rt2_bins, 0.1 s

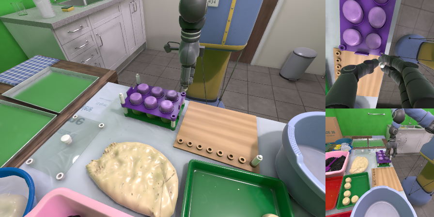R 614 -96 152, -6 0 -100, -100 -3 6, 4, tips 0 -13 177, 15 13 178, -15 14 178. Camera 1119 -45 520, -66 -20 -72, -27 96 -2

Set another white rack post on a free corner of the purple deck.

0 127 128 128 128 128 128 255 128 128 128 128 128 128 128 128 128
